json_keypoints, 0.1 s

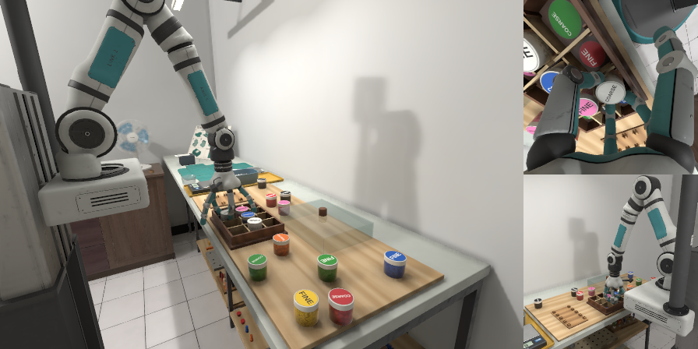R 404 19 927, 0 0 -100, 3 100 0, 41, tips 0 -29 146, 89 -29 145, 17 23 146, -17 22 147, -88 -29 145. Base. Camera 138 -745 1264, 45 85 -25, 88 -48 -4
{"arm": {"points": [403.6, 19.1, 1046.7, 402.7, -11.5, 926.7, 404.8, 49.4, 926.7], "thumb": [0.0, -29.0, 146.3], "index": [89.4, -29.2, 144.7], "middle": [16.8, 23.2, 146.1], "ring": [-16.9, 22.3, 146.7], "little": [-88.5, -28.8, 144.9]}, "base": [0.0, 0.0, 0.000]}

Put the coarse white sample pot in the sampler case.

{"arm": {"points": [403.1, 19.5, 1045.0, 402.2, -11.6, 925.0, 404.3, 50.4, 925.0], "thumb": [0.0, -30.0, 146.2], "index": [89.1, -29.1, 144.8], "middle": [17.8, 23.2, 146.1], "ring": [-16.9, 23.3, 146.7], "little": [-88.5, -28.9, 144.8]}}
